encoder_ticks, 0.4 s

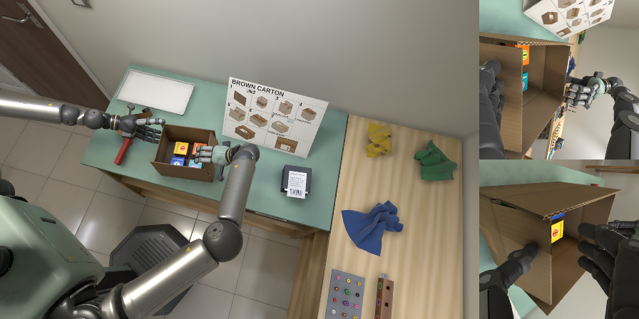R joints 97 21 -128 64 -23 64 37, 600 -37 193, -34 68 -65, -44 49 75, 48, tips 0 -35 145, 23 30 147, 0 30 147, -23 30 147. L joints 91 74 -123 120 6 0 -107, 563 172 231, 60 -71 -37, 24 -28 93, 126, tips 0 76 145, 23 -74 146, 0 -74 146, -23 -76 146. Torso joints 805. Base. Camera 400 -397 1224, 26 23 -94, 65 -76 0
3156,2285,589,2776,1785,2781,2467,48,0,-35,145,23,30,147,0,30,147,-23,30,147,3084,2885,647,3417,2116,2052,832,126,0,76,145,23,-74,146,0,-74,146,-23,-76,146,805,0,0,2048

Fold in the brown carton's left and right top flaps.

3193,2221,567,2875,1723,2585,2493,26,0,-18,142,23,19,145,0,19,145,-23,19,145,3170,2667,682,3321,1828,1988,1021,126,0,76,145,23,-73,147,0,-74,146,-23,-72,147,803,0,0,2048
